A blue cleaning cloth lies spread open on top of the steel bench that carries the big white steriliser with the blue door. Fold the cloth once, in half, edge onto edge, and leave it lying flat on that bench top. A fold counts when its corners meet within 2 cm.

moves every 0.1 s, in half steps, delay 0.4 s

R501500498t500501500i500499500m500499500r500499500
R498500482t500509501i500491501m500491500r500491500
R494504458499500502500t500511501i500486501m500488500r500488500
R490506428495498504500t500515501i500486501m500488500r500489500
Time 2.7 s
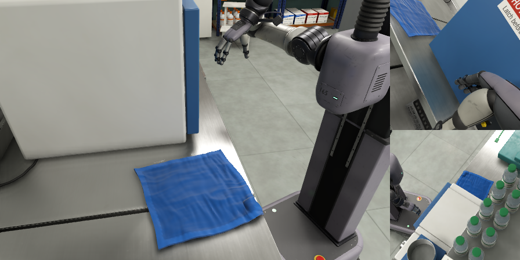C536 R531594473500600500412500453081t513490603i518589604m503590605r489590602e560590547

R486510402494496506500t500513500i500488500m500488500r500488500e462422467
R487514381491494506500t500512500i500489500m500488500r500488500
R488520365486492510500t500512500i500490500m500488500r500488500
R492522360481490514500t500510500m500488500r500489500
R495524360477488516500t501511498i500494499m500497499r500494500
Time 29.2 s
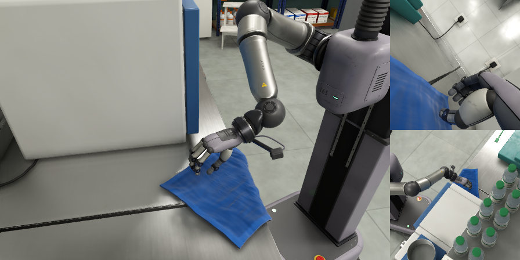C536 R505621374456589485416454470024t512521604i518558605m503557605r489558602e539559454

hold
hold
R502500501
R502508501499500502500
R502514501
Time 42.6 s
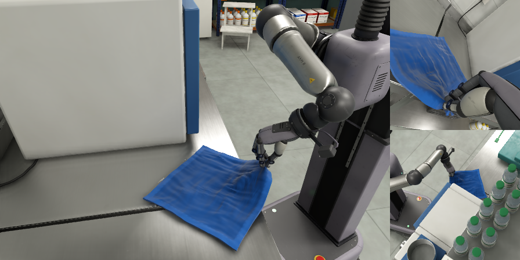C536 R539614378491600503404491527000t513534605i517544606m502543605r489539602e550555443

R437492555507506519500e503470531
R437512555505508518500
R442532551506508516500
R447548544506506513500
R456560538505504511500
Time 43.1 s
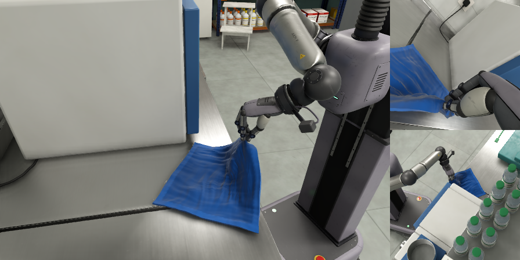C536 R527605389478597507408477530000t513534605i517544606m502544605r489539602e551545451

R464566529502502508500e477526499
R474562521501502506500e479528496
R482554517e482526495
R488542511
R494532506
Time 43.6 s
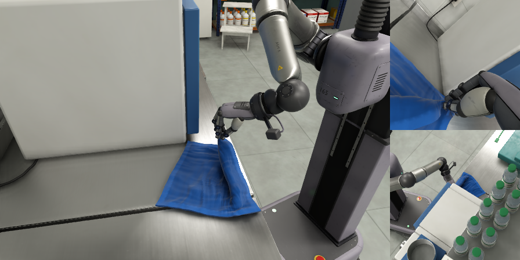C536 R515615399469594512412467533000t513534605i517544606m502544605r489539602e548547453

R498518503
hold
hold
hold
R509482494498498499500
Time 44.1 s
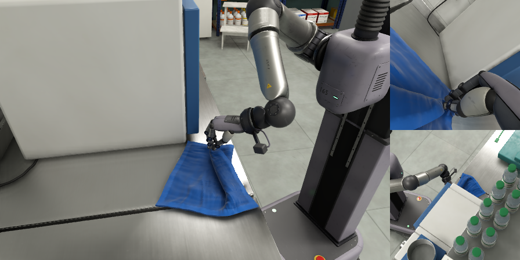C536 R512625401468594512412466534000t513534605i517544606m502544605r489539602e545552452

R517466489498496496500
R528448483497494493500
R535438475495492489500e512474515
R543438464493490488500e512478510
R550444454493490488500e514484500
R555456445493490488500
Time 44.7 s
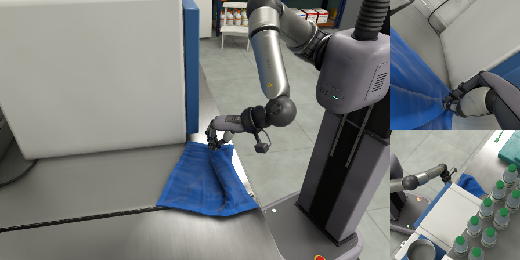C536 R513622400469595511411468533000t513534605i517544606m502544605r489539602e546549453

R558468438493488486500
R559484433493488486500
R559496433494488487500m502491496e518516462
R557510432493490488500
R553520434495492489500
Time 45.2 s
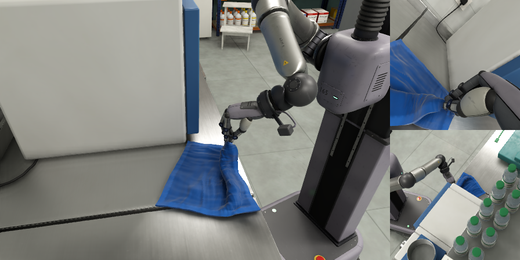C536 R524610391478597504406477527000t513534605i517544606m502544605r489539602e550545452

R547526440495492489500
R541524448497494491500
R532520459497494493500
R525516469498496496500e508522477
R515508481
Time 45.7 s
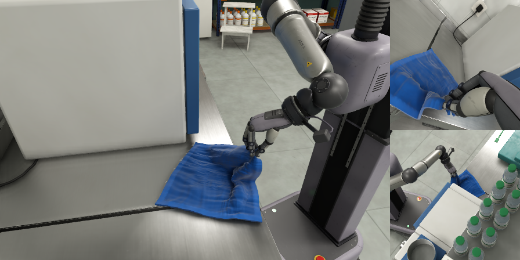C536 R537611375487599499403488520000t514534605i517544606m504544606r489539602e555550443

R507504493498498499500
hold
hold
hold
R492484512502502501500
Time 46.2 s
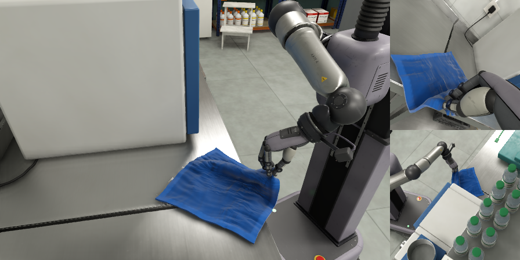C536 R543615367492600497402492517000t514534605i517544606m504544606r489539602e557554437

R483470525502504504500
R472456539504506505500
R466450547504508505500
R457450553506508506500
R450456558506508506500e479474546
